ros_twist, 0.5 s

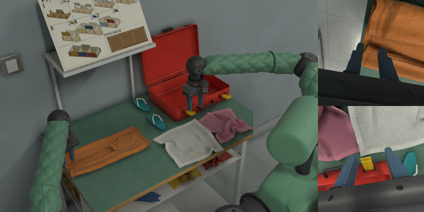R 720 -114 945, 0 0 -100, -1 100 0, 50. L 830 473 851, 0 -1 -100, 1 -100 1, 27. Camera -408 791 1978, 69 -43 -58, -55 -83 -3

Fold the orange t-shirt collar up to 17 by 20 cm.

right_twist: {linear: {x: 0.000, y: 0.000, z: -0.001}, angular: {x: 0.00, y: 0.00, z: 0.00}}
right_gripper: {position: 0.050}
left_twist: {linear: {x: 0.003, y: -0.007, z: -0.014}, angular: {x: 0.02, y: 0.00, z: 0.00}}
left_gripper: {position: 0.031}
